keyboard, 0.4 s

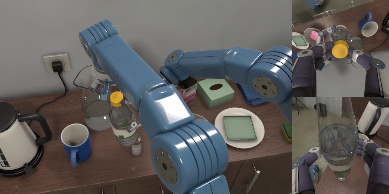R -67 811 593, -73 52 -45, -56 -7 83, 66, tips 0 -44 145, 12 39 146, -12 39 146. L -80 685 569, 7 99 15, -99 5 15, 29, tips 0 24 145, 12 -21 146, -12 -22 146. Camera 1074, 0 77 64, 100 0 0

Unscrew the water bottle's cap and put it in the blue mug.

R> x15 L> r1 s2 k3 q41 l6 x15
